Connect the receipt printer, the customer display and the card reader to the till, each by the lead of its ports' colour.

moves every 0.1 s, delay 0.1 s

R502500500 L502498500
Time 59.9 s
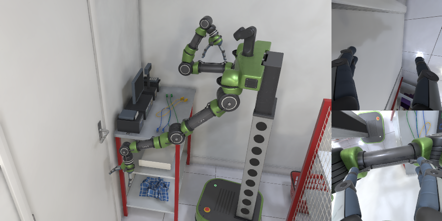C532 R582691735500600500407500536126t500425646i512574647m488574647e539716750 L426859621452588501582545464126t500575645i512426647m488426647e518768622

R502498500 L502497500
R502494500e500496500 L502493500e497491500
R501487500e500490500 L502486500e497484500
R501480500e501482500 L502478500e497476501
R502474500e500476500 L502472500e499473500
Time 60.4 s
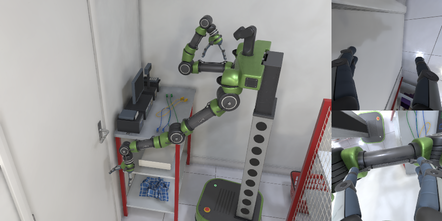C532 R582688735501600500407501536126t500425646i512574647m488574647e539712750 L426856621452588501582545464126t500575645i512426647m488426647e518765622

R502468500e500470501 L502466500e501475500
R502469500e500471501 L502467500e501474500
R502469501e500472501 L502468500e500473500
R502472501e500474501 L501471500e498471501
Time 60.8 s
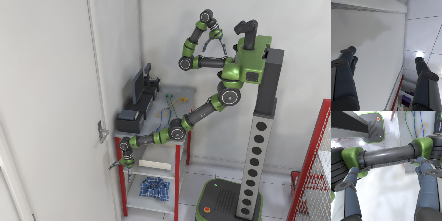C532 R582678735501600500407501536126t500425646i512574647m488574647e539702750 L426846621452588501582545464126t500575645i512426647m488426647e520757622

R501473501e500476501 L501473500e497471501
R501476500e500478500 L501474500e496471501
R502475500e500477500 L502473500e498472501
R502474500e500476500 L502472500e498471501
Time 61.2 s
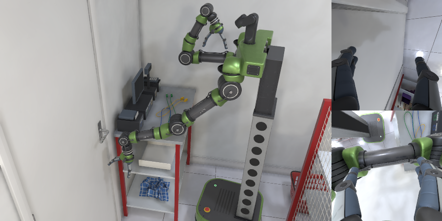C532 R582669735501600500407501536126t500425646i512574647m488574647e539693750 L426837621452588501582545464126t500575645i512426647m488426647e519748622

R502473500e500475500 L502472500e498470501
R502473500e500476500 L502472500e497470501
R502474500e500477500 L502473500e496469501
R502474500e500476500 L501473500e496469501
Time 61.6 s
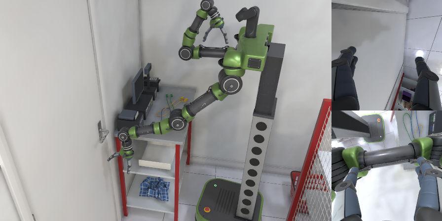C532 R582660735500600500407500536126t500425646i512574647m488574647e539684750 L426828621452588501582545464126t500575645i512426647m488426647e520739622

R502475500e500477500 L501473500e497470501
R502475500e500477500 L502473500e497471501
R502475500e501477500 L502473500e497470501
R502477500e501480500 L502476500e495467501
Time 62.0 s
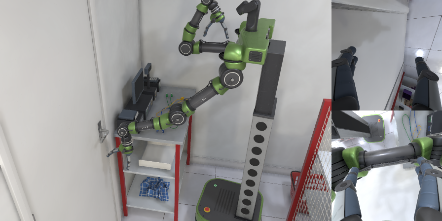C532 R582652735500600500407501536126t500425646i512574647m488574647e539675750 L426819621452588501582545464126t500575645i512426647m488426647e519730622

R501482501e501485500 L502481500e492468501
R501489501 L502488500e493477501
hold
hold
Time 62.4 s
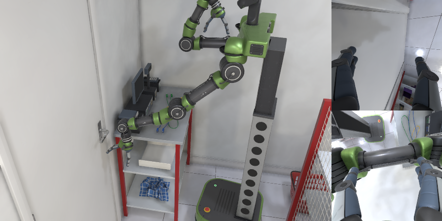C532 R582646735500600500407500536126t500425646i512574647m488574647e539671750 L426814621452588501582545464126t500575645i512426647m488426647e518723622

hold
B500500502
B500499509
B501497521
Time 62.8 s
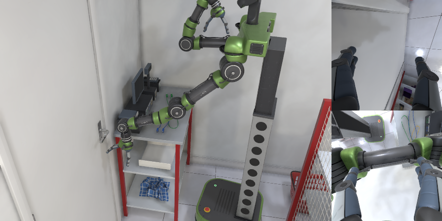C532 R582646735500600500407500536126t500425646i512574647m488574647e538671749 L426814620452588501582545464126t500575645i512426647m488426647e519723621

L502498500 B502496535
B502494547
B503493557
B503492565
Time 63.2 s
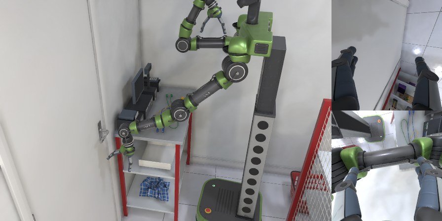C532 R574646731500600500403500525126t500425646i512574647m488574647e527671739 L432814600453588495586545474126t500575645i512426647m488426647e525723610

B504492571
B504491575
B504491576
B503491573
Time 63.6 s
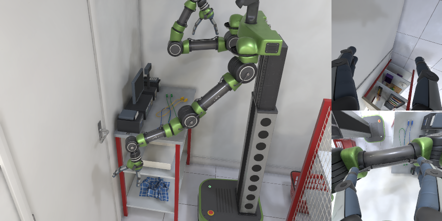C532 R560646722501600500400501503126t500425646i512574647m488574647e512671720 L450814563455588485589545493126t500575645i512426647m488426647e539723593

B503492569
B503493562
B503494554
B502495543
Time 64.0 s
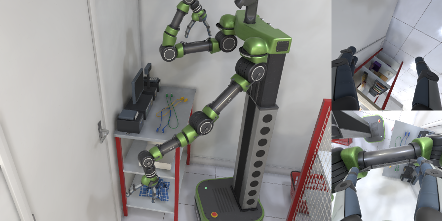C532 R549646711501600500401501484126t500425646i512574647m488574647e503671700 L473814534458588477589545511126t500575645i512426647m488426647e553723581

B501496531
B500498517
hold
hold
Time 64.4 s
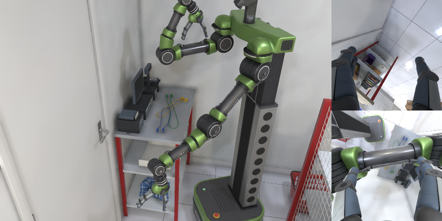C532 R545646706501600500403501476126t500425646i512574647m488574647e501671694 L484814523460588473588545518126t500575645i512426647m488426647e559723578

hold
hold
hold
R499505497502497488500t500507500i500493500m500493500
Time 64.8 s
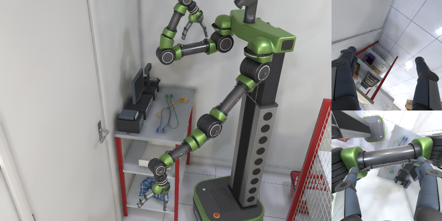C532 R546646707500600500403500476126t500425646i512574647m488574647e501671694 L484814524460588473588545518126t500575645i512426647m488426647e558723578

R497511494505493475500t500512500i500488500m500488500
R494517490507490461500i500489500m500489500
R492521487508488453500t500511499i500490499m500490499
R490524486509489449500t500511500i500489500m500489500
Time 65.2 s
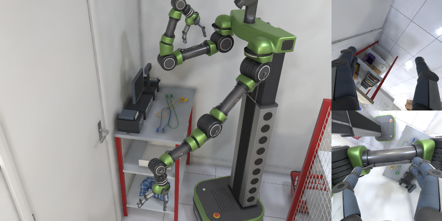C532 R545649704530595507410531469109t500436646i512562647m488562647e507691692 L484814524460588473588545518126t500575645i512426647m488426647e558723578

R491526485509490447500t500511500i500489500m500489500
R491527485509493446500t500512500i500488500m500488500
R492528485508495446500t500511500i500489500m500489500
R491530485508498446500t500511500i500489500m500489500
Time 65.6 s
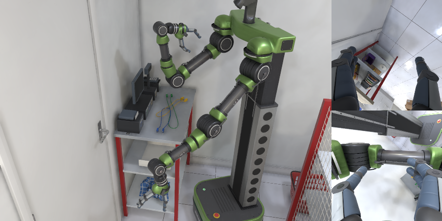C532 R542657699578558522450580467083t500450646i512549647m488549647e525721695 L483814524460588473588545518126t500575645i512426647m488426647e559723578

R490532485508501446500t500512500i500488500m500488500
R489534485510504446500t500512500i500488500m500488500
R489536485511507446500t500512500i500488500m500488500
R489538485512510447500t500512500i500488500m500488500
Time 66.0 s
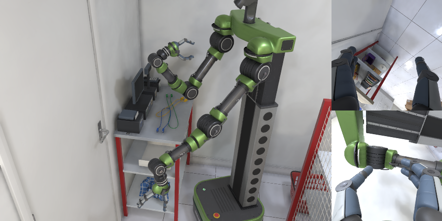C532 R539666693597498523508597477056t500463646i512536647m488536647e551743704 L484814524460588473588545518126t500575645i512426647m488426647e558723578

R489540484513513448500t500512500i500488500m500488500
R488542484515517450500t500513500i500487500m500487500
R488545484517519451500t500503500i500498500m500498500
R488548485520522453500t500513496i500490497m500490497
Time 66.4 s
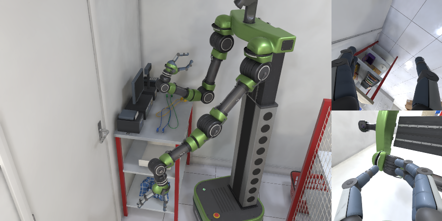C532 R534679687579439504561578486028t500477646i512522647m488522647e580753717 L484814524460588473588545518126t500575645i512426647m488426647e558723578

R488550484522523455500t500504500i500496500m500496500
R487552484525525458500t500512496i500490497m500490497
R487554484528526461500t500524488i500480492m500480492
R486556485531527464500t500503499i500498499m500498499
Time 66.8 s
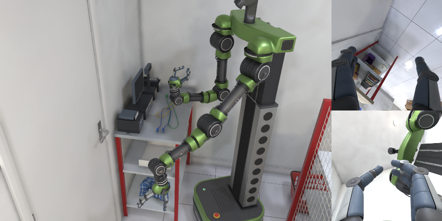C532 R528695680535412467589542481012t500486644i512515645m488515645e608752728 L484814524460588473588545518126t500575645i512426647m488426647e558723578

R486558486534527466500t500511495i500491497m500491497
R485560487538527470500t500485507i500510505m500510505
R485562489541526472500i500507504m500507504
R484563493544524475500
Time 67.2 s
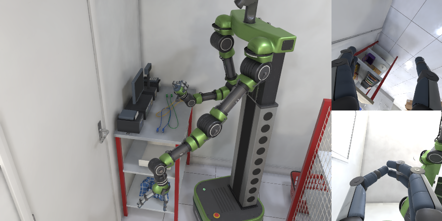C532 R522715674486430430591518463001t500492642i512510644m488510644e629745734 L484813524460588473588545518126t500575645i512426647m488426647e558722578

R484564496546523478500
R483565502548520481500
R484564506548517483500
R488551509539513487500
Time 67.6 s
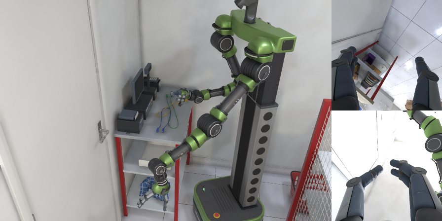C532 R515738672453481413584520450016t500483645i512516647m488516647e639739735 L484813524460588473588545518126t500575645i512426647m488426647e558722577

R492536509528508491500
R495525508520505494500
R496520507516504495500
R496518508515504496500
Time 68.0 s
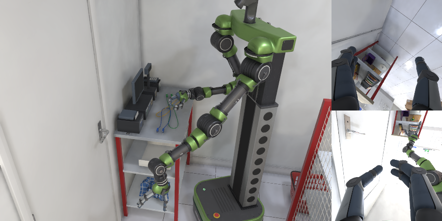C532 R512752675445516418582528450016t500483645i512516647m488516647e640739736 L484813524460588473588545518126t500575645i512426647m488426647e558722578

R496518508515504496500
R495521509518503495500
R493534515529504492500
R491548522541504490500
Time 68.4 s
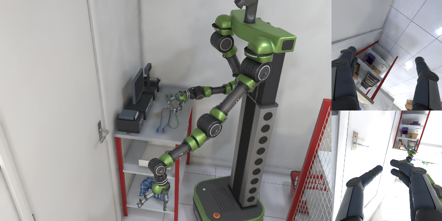C532 R510760678442534426581534452016t500483645i512516647m488516647e638739737 L484813524460588473588545518126t500575645i512426647m488426647e558722578

R490556528550503488500
R491556530552502487500
R492549528549501488500
R494541524544500489500
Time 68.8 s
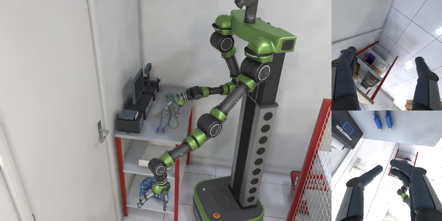C532 R507779687448575459585544472016t500483645i512516647m488516647e629744738 L484813524460588473588545518126t500575645i512426647m488426647e558722577

R496530518537499491500
R498522512529498492500
R499515507520498494500
R499509504513499496500
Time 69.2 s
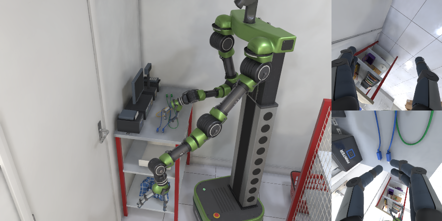C532 R505790694457590493590542492016t500483645i512516647m488516647e620748738 L484814524460588473588545518126t500575645i512426647m488426647e558722578

R500505503508499498500
R500502502
hold
hold
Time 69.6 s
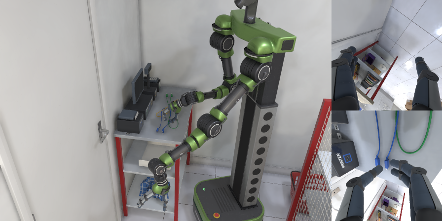C532 R505792695459591501591541497016t500483645i512516647m488516647e618748738 L484814524460588473588545518126t500575645i512426647m488426647e558723578

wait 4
R502499501
hold
hold
hold
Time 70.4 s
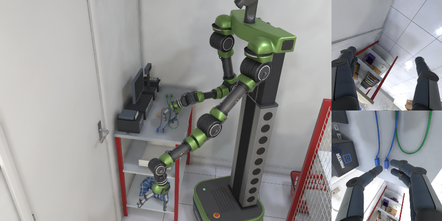C532 R505792695459591501591541497016t500483645i512516647m488516647e618748738 L484813524460588473588545518126t500575645i512426647m488426647e558722578

R500501499500501500500
R494509491500503500500
R489517483500506500500
R489524483500506500500
R492525488500506500500
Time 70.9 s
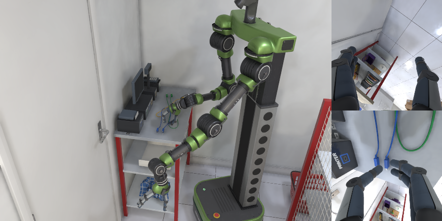C532 R502797691460591503591541492016t500483645i512516647m488516647e612750736 L484813524460588473588545518126t500575645i512426647m488426647e558722578

R496524495
R499521499
R500517500
R500513501
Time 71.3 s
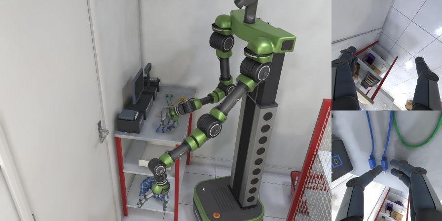C532 R501804689460591505591541489016t500483645i512516647m488516647e610751735 L484813524460588473588545518126t500575645i512426647m488426647e558723578

R498508501
R496504501
R494502502
R493502502500500497500
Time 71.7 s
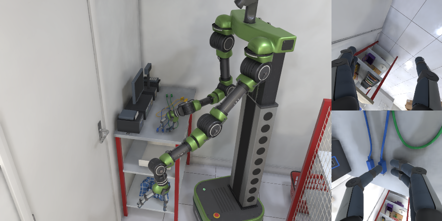C532 R500806689459591505591541489017t500482645i512516647m488516647e609751734 L484813524460588473588545518126t500575645i512426647m488426647e558722578

R492502502499500491500
R492502502498500486500t500501501
R493503502498500482500
R496504502498500480500
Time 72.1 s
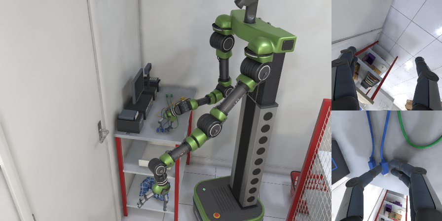C532 R497806690471596503595529489018t500481646i512516647m488516647e604752730 L484813524460588473588545518126t500575645i512426647m488426647e558722578

R499504501498500480500t500503500
R502503501498499481500
R502501501498499483500t500502499
R503501501498500485500t500503499i500496500
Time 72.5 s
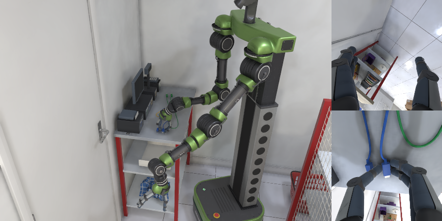C532 R497808690493600501599507489017t500482646i512516647m488516647e597754725 L484814524460588473588545518126t500575645i512426647m488426647e558723578

R502502501498500490500t500518492i500487495m500487495
R502502500t500533481i500475488m500475488
R501502500t500542470i500467480m500465480
Rt500540472
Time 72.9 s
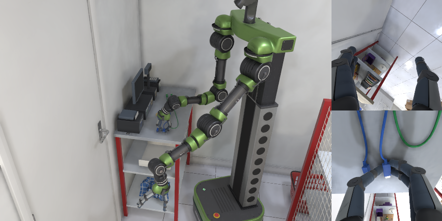C532 R498808690502600500599498489011t500486644i512514646m488515646e594754723 L484814524460588473588545518126t500575645i512426647m488426647e558723578

R501501501t500538473i500467481
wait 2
R500488504500506500500
R500475509500512500500
R499464518501521501500
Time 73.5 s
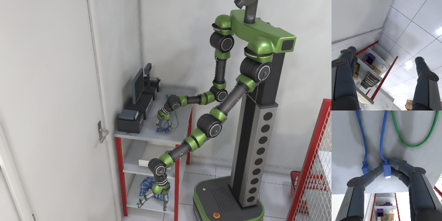C532 R498805691502600500599498483011t500486644i512514646m488514646e593754723 L484814524460588473588545518126t500575645i512426647m488426647e558723578

R498463527501528501500
R497467535501533500500
R496472541500535500500
R496478545501535500500
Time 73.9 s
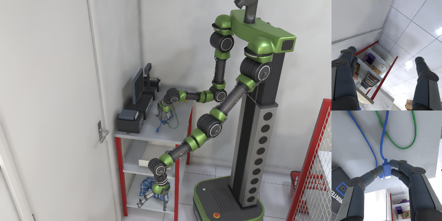C532 R497794701501600499587499450011t500486644i512514646m488514646e591754722 L484814524460588473588545518126t500575645i512426647m488426647e558723578

R495483548501535500500
R495488549501535500500
R494491550501535500500
R493494550501535500500
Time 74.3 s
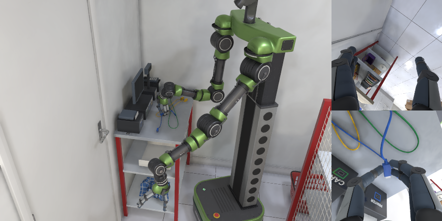C532 R495789717501600499559499420011t500486644i512514646m488514646e587754721 L484814524460588473588545518126t500575645i512426647m488426647e558723578

R493497550501535500500
R492501550501535500500
R492504550501535500500
R490508549501535500500t500537475i500466480m500466480
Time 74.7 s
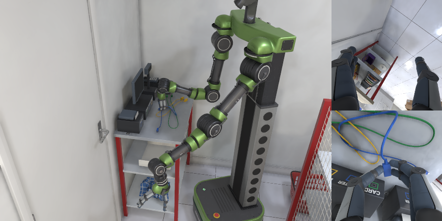C532 R492789734501600499522499402011t500486644i512514646m488514646e579753721 L484814524460588473588545518126t500575645i512426647m488426647e558723578

R488512547501534501500
R487516541501530500500
R487519534501524500500
R488518523501515500500
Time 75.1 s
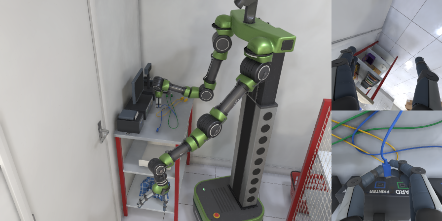C532 R487794748500600500486500401011t500486644i512514646m488514646e570751723 L484813524460588473588545518126t500575645i512426647m488426647e558723578

R490516514
R490510507
R491505504
R492501502
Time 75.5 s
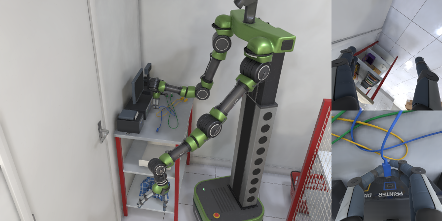C532 R483799752501600500480501402011t500486644i512514646m488514646e565750725 L484813524460588473588545518126t500575645i512426647m488426647e558723578

R494500502
R497500501
hold
hold
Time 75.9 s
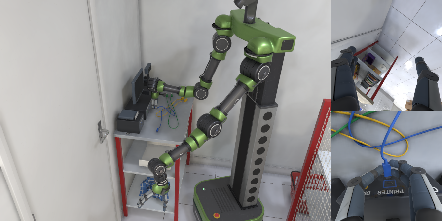C532 R482799752500600501480501402011t500486644i512514646m488514646e564750725 L484814524460588473588545518126t500575645i512426647m488426647e558723578

hold
R500499500498500501500
R497499501496500501500
R495499502493500501500
R494500502492500501500
R494500502492501501500
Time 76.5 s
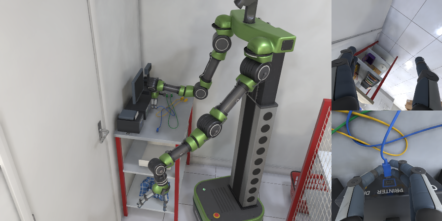C532 R480799752500600495480495402011t500486644i512514646m488514646e562749726 L484814524460588473588545518126t500575645i512426647m488426647e558723578

R494500502492501501500
R494499502492501502500
R494499502494500501500t500537476i500466479m500465479
R494499502496500501500
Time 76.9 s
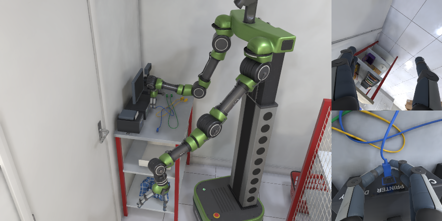C532 R478799752498599486479486403011t500486644i512514646m488514646e560748728 L483813524460588473588545518126t500575645i512426647m488426647e558723578

R493499502
R494500502
R493499502
R491499502
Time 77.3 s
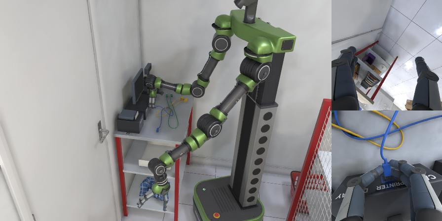C532 R476799753498599483479483404011t500486644i512514646m488514646e558748728 L484813524460588473588545518126t500575645i512426647m488426647e558723578

R489499502
R488499503
R487498503t500539472i500468482m500467482
R485498504
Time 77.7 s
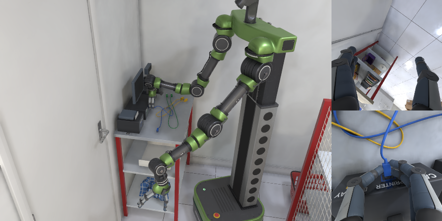C532 R475799753499599483479483404011t500486644i512514646m488514646e556747729 L484813524460588473588545518126t500575645i512426647m488426647e558722578

R484498504
R485498503
R499500501500500501500
hold
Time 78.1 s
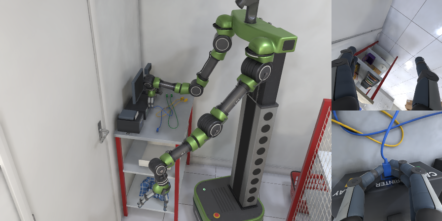C532 R474799753499599483479483404011t500486644i512514646m488514646e555746729 L484813524460588473587545518126t500575645i512426647m488426647e558722577

R499500501
hold
hold
hold
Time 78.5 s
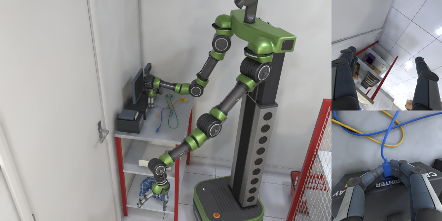C532 R475799753499599483480483404011t500486644i512514646m488514646e556747729 L484814524461588473588545518126t500575645i512426647m488426647e558722578

R501499499501501501500t500525486i500479490m500479490
R504498499t500505498i500496499m500496499
R505498498t500499500i500501500m500501500
R506497499t500498500i500502500m500502500
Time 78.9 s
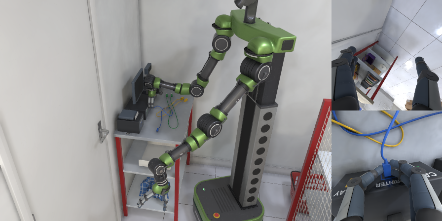C532 R475799753498599484479484404013t500485644i512515646m488515646e557747728 L483814524461588473588545518126t500575645i512426647m488426647e558723578

R507492499t500498500i500503500m500503500
R508486499t500498500i500503500m500503500
R510478498
R512473496500499500500t500500501i500499500m500499500
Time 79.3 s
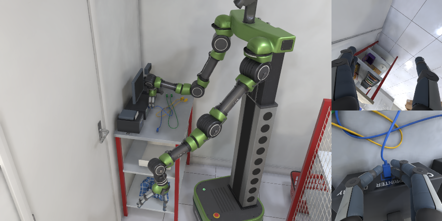C532 R477796753498599484479484404019t500482644i512518646m488518646e559748728 L484813524460588473588545518126t500575645i512426647m488426647e558723578

R512474487501494502500t500505498i500494498m500494498
R510479477502488505500t500501501i500498500m500498500
R510485466504479508500t500508497i500493498m500493498
R510490460505473511500t500518492i500486495m500486495
